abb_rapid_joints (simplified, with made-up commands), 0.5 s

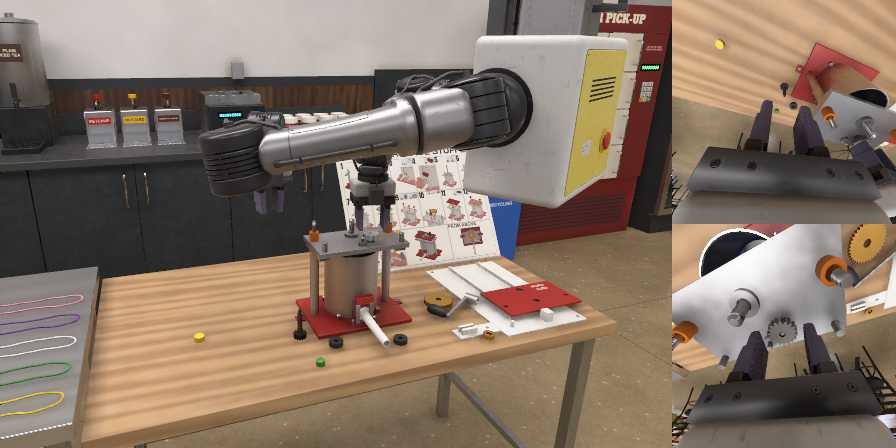R joints 87 2 -107 111 81 -75 -28, 331 89 246, -1 1 -100, -66 -75 0, 46. L joints 74 50 -80 107 80 -91 -144, 500 250 289, -1 0 -100, -34 -94 0, 29. Torso joints 436. Base. Camera -325 1006 631, 60 -73 -33, -77 -64 1
T_ROB_R: MoveAbsJ [87.1,1.9,-106.8,111.0,81.3,-74.9,-28.0], v10, fine, tool0;
T_ROB_R: g_MoveTo 46.1;
T_ROB_L: MoveAbsJ [73.7,50.3,-80.1,107.2,79.7,-90.6,-144.0], v10, fine, tool0;
T_ROB_L: g_MoveTo 29.0;
Set_torso [436.4];
Set_base [0.0,0.0,0.0];

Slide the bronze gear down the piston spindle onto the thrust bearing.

T_ROB_R: MoveAbsJ [93.3,12.3,-103.1,128.4,85.4,-77.6,-23.8], v200, fine, tool0;
T_ROB_R: g_MoveTo 85.1;
T_ROB_L: MoveAbsJ [73.9,50.3,-80.0,107.3,79.8,-90.8,-143.9], v10, fine, tool0;
T_ROB_L: g_MoveTo 28.6;
Set_torso [434.2];
Set_base [-0.1,0.0,0.0];
